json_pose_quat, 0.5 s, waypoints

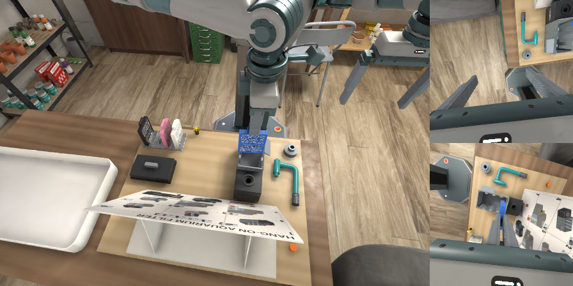R 623 -12 266, 0 -1 -100, 100 8 -1, 7. L 510 276 282, 0 0 -100, 0 -100 0, 128. Base. Camera 968 -35 696, -55 -13 -82, -16 99 -5
{"right": {"position": [0.623, -0.012, 0.266], "rotation": [0.000, 0.678, 0.735, -0.004], "gripper": 0.007}, "left": {"position": [0.510, 0.276, 0.282], "rotation": [0.000, 1.000, 0.000, -0.001], "gripper": 0.128}, "base": [0.000, 0.000, 0.000]}

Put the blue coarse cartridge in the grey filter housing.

{"right": {"position": [0.628, -0.007, 0.173], "rotation": [0.001, 0.712, 0.703, 0.001], "gripper": 0.000}, "left": {"position": [0.509, 0.274, 0.283]}}
